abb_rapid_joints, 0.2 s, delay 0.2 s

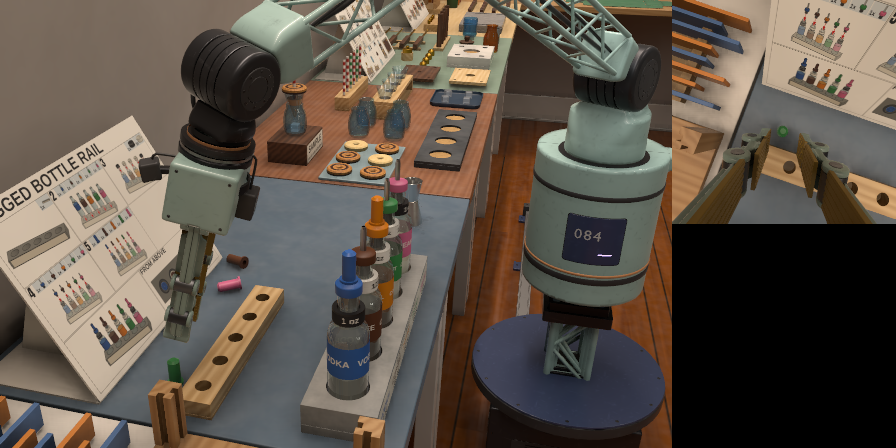R joints 29 58 51 -13 62 -125, 946 -592 116, 5 -25 -97, -98 -19 0, 39. Torso joints 21. Base. Camera 1703 -175 665, -87 -23 -44, -26 97 0
MoveAbsJ [29.4,57.9,51.4,-12.8,61.8,-125.2], vmax, fine, tool0;
g_MoveTo 38.9;
Set_torso [21.1];
Set_base [0.0,0.0,0.0];

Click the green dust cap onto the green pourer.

MoveAbsJ [29.5,58.7,52.8,-13.1,59.1,-124.8], vmax, fine, tool0;
Set_base [-0.1,0.1,0.0];
